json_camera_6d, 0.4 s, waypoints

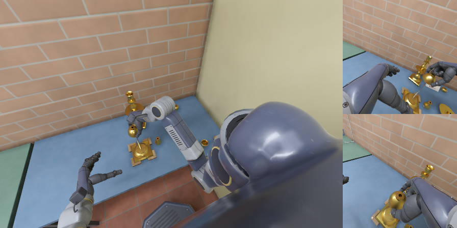R -173 76 625, -28 78 56, -65 -58 48, 31, tips 17 16 124, 15 79 125, 6 45 63, -10 43 56, -22 42 51. L -244 190 518, 43 -20 88, 84 46 -30, 96, tips 15 12 123, 21 -106 124, 4 -106 125, -13 -107 122, -28 -104 102. Base. Camera 762, 0 -64 -77
{"right": {"position": [-0.173, 0.076, 0.625], "rotation": [-0.701, 0.231, -0.675, -0.655, -0.584, 0.480], "gripper": 0.031, "thumb": [0.017, 0.016, 0.124], "index": [0.015, 0.079, 0.125], "middle": [0.006, 0.045, 0.063], "ring": [-0.010, 0.043, 0.056], "little": [-0.022, 0.042, 0.051]}, "left": {"position": [-0.244, 0.190, 0.518], "rotation": [0.342, -0.867, -0.363, 0.838, 0.456, -0.300], "gripper": 0.096, "thumb": [0.015, 0.012, 0.123], "index": [0.021, -0.106, 0.124], "middle": [0.004, -0.106, 0.125], "ring": [-0.013, -0.107, 0.122], "little": [-0.028, -0.104, 0.102]}, "base": [0.000, 0.000, 0.000]}

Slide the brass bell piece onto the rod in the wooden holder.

{"right": {"position": [-0.172, 0.122, 0.680], "rotation": [-0.701, 0.231, -0.675, -0.654, -0.584, 0.481], "gripper": 0.016, "thumb": [0.019, 0.049, 0.115], "index": [0.019, 0.048, 0.117], "middle": [0.006, 0.044, 0.063], "ring": [-0.010, 0.042, 0.056], "little": [-0.022, 0.042, 0.051]}, "left": {"position": [-0.244, 0.191, 0.517], "rotation": [0.343, -0.866, -0.364, 0.838, 0.457, -0.299], "gripper": 0.096, "thumb": [0.015, 0.012, 0.123], "index": [0.021, -0.106, 0.124], "middle": [0.004, -0.106, 0.125], "ring": [-0.013, -0.107, 0.122], "little": [-0.028, -0.104, 0.102]}, "base": [0.000, 0.000, 0.000]}
